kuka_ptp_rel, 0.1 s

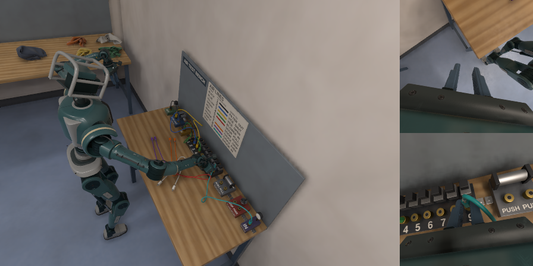R joints 83 56 -109 70 69 -25 35, 654 -438 84, 70 -2 -71, -4 -100 0, 16. L joints 105 102 -82 121 -73 96 155, 312 415 283, 19 -22 -96, -73 -68 1, 27. Torso joints 465. Base. Camera -53 -1132 1344, 44 56 -70, 85 -51 13

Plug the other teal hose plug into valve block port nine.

R: PTP_REL {A1 -0.42, A2 -0.05, A3 0.01, A4 -0.18, A5 -0.26, A6 0.38, A7 0.20}
R: GRIP(0.2)
